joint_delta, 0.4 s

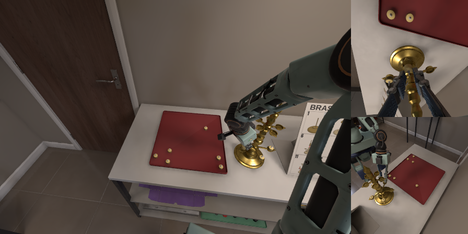R joints 3 28 23 124 -74 38 124, 506 17 141, 36 -35 -87, 70 72 1, 21. Torso joints 407. Camera -4 166 727, 66 27 -70, 38 -93 0

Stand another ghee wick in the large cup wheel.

R490518488501473494530499
